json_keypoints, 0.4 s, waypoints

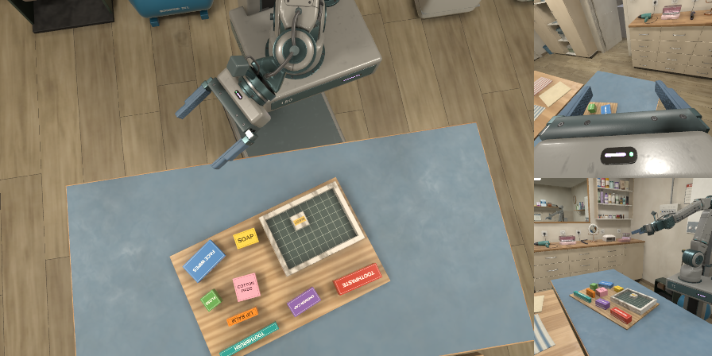R 315 -307 404, 25 -90 -35, -97 -25 -6, 110. Base. Camera 564 -270 1105, -19 7 -98, 36 93 -1
{"arm": {"points": [284.2, -199.1, 445.5, 377.5, -291.3, 407.9, 251.8, -323.4, 399.4]}, "base": [0.0, 0.0, 0.000]}

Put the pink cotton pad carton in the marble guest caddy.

{"arm": {"points": [352.7, -232.6, 402.5, 456.4, -288.1, 333.4, 348.9, -358.9, 351.0]}, "base": [-0.1, 0.0, 0.000]}
